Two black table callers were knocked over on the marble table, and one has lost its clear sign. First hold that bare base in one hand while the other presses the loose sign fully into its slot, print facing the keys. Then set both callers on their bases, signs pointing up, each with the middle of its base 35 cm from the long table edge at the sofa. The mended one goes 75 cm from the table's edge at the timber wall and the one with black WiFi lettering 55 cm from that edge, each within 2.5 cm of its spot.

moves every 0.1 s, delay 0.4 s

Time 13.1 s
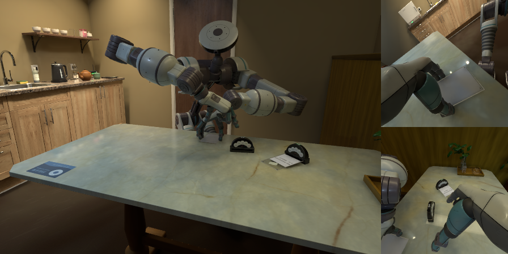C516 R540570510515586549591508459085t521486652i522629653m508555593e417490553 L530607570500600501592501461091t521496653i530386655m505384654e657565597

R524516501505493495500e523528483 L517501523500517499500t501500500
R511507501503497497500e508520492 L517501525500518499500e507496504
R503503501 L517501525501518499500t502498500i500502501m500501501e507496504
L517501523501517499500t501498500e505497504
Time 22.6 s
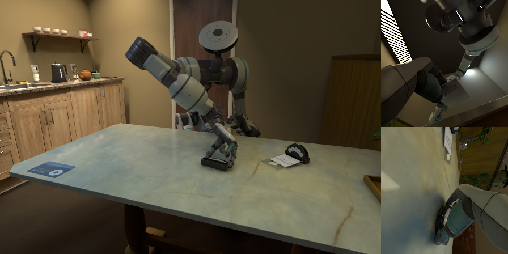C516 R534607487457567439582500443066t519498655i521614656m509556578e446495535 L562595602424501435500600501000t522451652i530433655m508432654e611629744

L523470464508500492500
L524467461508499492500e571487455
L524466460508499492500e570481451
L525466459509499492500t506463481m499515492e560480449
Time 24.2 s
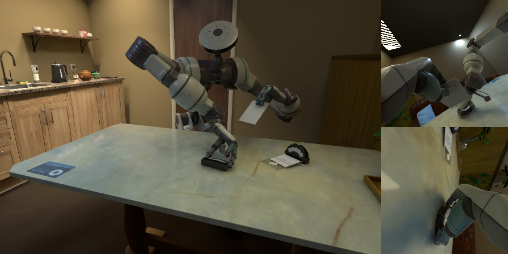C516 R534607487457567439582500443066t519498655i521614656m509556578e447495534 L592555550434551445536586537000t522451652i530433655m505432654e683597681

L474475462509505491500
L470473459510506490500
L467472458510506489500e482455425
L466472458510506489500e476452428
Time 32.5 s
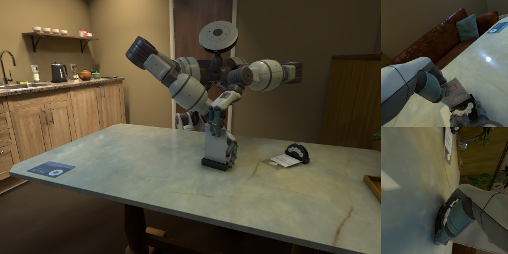C516 R534606487457567439582501443068t520498654i521615656m509556578e447494535 L527571480491599490558513581000t522451652i529433655m507432654e638519578

R511492515t501493498i500508498m500499504
R517490524t500492498i500510497m500498509
R518491525t500493498i500510497m500499510e511503495 L501499500
R514493519m500499509e503511496 L501497499
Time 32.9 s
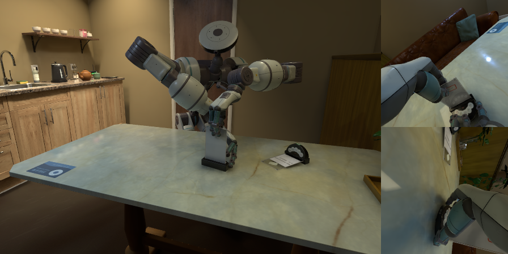C516 R534606488457567439582500443070t521496654i522617656m509556578e446494535 L528571480491599490558513581000t522451652i529433655m507432654e638519578

R506497510t500498499m500500506e499509498 L499494499
Ri500505499m500500504e499505499 L498493500
Rt500499500
hold
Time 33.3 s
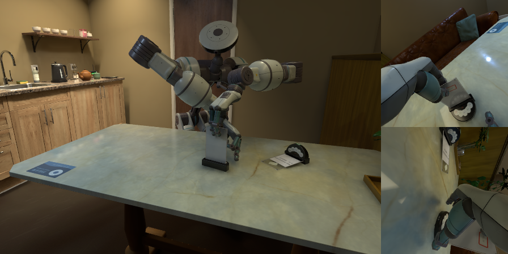C516 R540602497458567439582500443080t521488652i522624655m509554587e450493533 L528571480491599491558513581000t522451652i529433655m507432654e638519578

R500501500m500500501 L501501501
hold
R500500500 L500499500
hold
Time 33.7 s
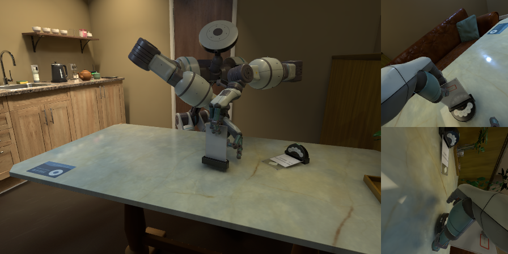C516 R541601498457567439582500443085t521486652i522629653m509554592e450496533 L527569480491599490558513581000t522451652i529433655m507432654e638517578

R500500501 L499498501
R500500501
L500499501
L500499501
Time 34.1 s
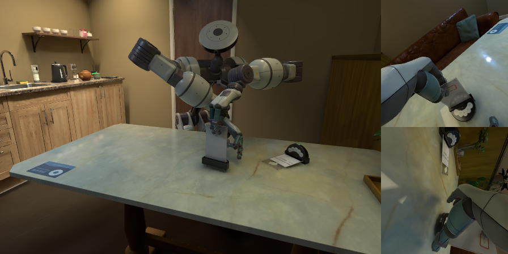C516 R541601498457567439582500443085t521487652i522629653m509554593e450496533 L528569480491599490558513581000t522451652i529433655m507432654e638517578

hold
hold
hold
hold
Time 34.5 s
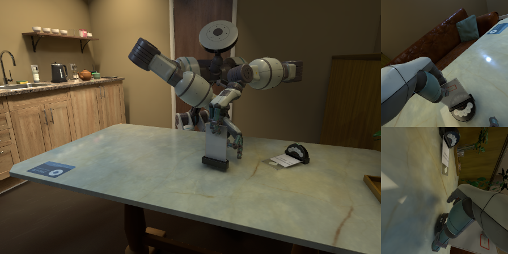C516 R541601499457567439582500443085t521487652i522629653m509554593e450496533 L527569480491599490558513581000t522451652i529433655m507432654e638517578

hold
hold
hold
hold
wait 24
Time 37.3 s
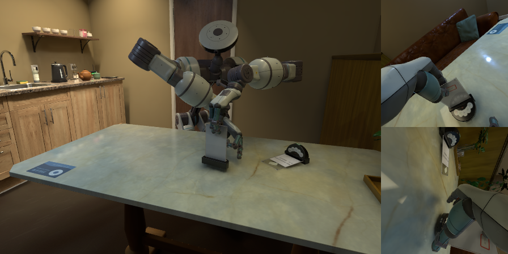C516 R541601499457567439582500443085t521487652i522629653m509554593e450496533 L527569480491599490558513581000t522451652i529433655m507432654e638517578

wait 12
R492498503
R481494505499498500500
R464489509498495499500
R452485512497494498500
R452486513498494498500
R458488511498495498500 L499499500
R462489509498496499500
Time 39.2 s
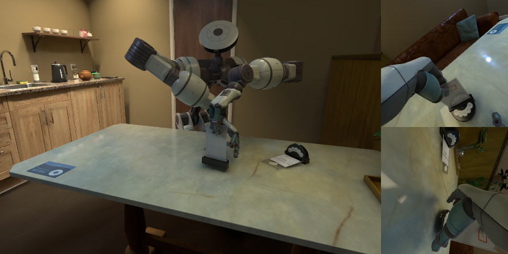C516 R536600500459566437583499444085t521487652i522629653m509554593e445496535 L528569480491599491558513581000t522451652i529433655m507432654e638517578

R465490506499497500500 L500500500
R468491502500499501500 L500500501
R469492500 L500501500
R469492496502502502500 L501502500
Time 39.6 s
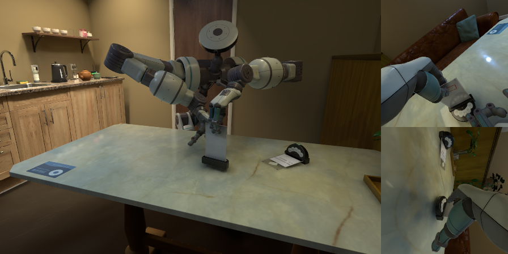C516 R517594505467565432588495452085t521487652i522629653m509554593e415500552 L528569480491599490558513581000t522451652i529433655m507432654e638517578

R462491484505507505500 L500505500501500500500
R456489472507512507500 L500506500t504474489i499519492m500509496
R455490464508515508500 L500506499t501494498i500505498m500502499
R457491460507514508500 L501504500t500501500i501500500m500499500
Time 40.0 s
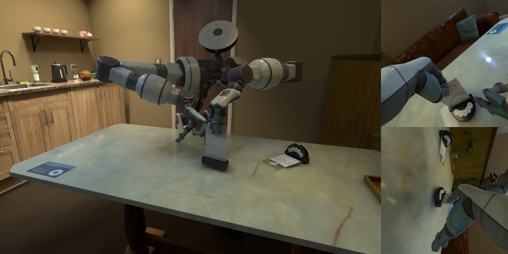C516 R503590506467565431588495454085t521487652i522629653m509554593e393514572 L527569480491599490558513581000t522451652i529433655m507432654e638517578

R462496456504509505500 Li501499500
R467502452500503500500 L500501500t500501500m500499500
R473508450496498496500 L499500500i500500499m500499500
R479511453494494494500 L499496500t500503500i500497500m500497500
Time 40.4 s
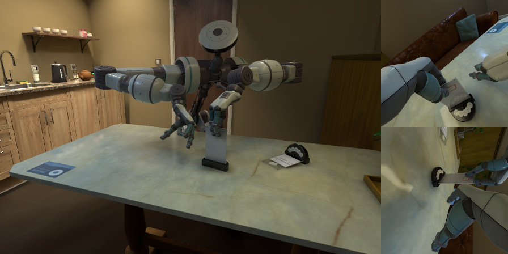C516 R484586494451567444580508440085t521487652i522629653m509554593e386525582 L527571480491599491558513581000t521452653i528432655m507432654e638519578

R486509465494494495500 L500487500t500508500i501491499m500492500
R491505478496496496500 L500475501t500512500i500487499m499490500e501485502
R496501490497498498500 L501465501t500512500i500488499m499488500e498478501
L504463502500499499500t500510500i500490500m499490500e500477503
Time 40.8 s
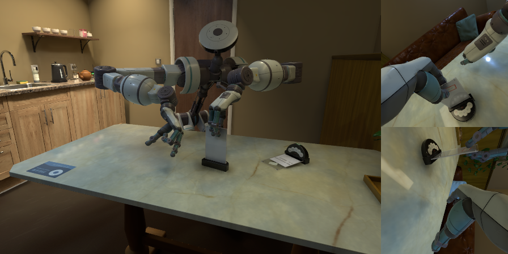C516 R472587474451568445578507438085t521487652i522629653m509554593e386525582 L527571480491599491558512581003t521454653i529430655m507430655e638519578

L511470504500496496500i500495501
L522485507500492493500
L532496509500489491500
R500500500 L539505511500487489500e512475512
